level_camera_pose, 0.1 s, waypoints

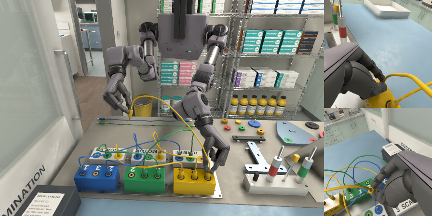R -116 315 557, 59 71 -39, -65 13 -75, 0, tips 10 37 124, 21 54 126, 5 45 63, -12 43 56, -28 40 51. L 154 444 414, -34 69 -64, -93 -15 33, 0, tips 16 -35 125, 21 -51 126, 5 -43 70, -11 -41 62, -27 -38 56. Base. Camera 537, 0 48 88, 100 -1 0
R471579389559571461435513425000t500500500i500500500m500500500r500500500l500500500 L539611354466569436407485533000t500500500i500500500m500500500r500500500l500500500 B500500500

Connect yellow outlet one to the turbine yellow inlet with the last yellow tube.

R471579390558571461435513425000t503510497i499489495 L538609353467570437407485533000t500486496i499511496m500500498r500500499l500500499
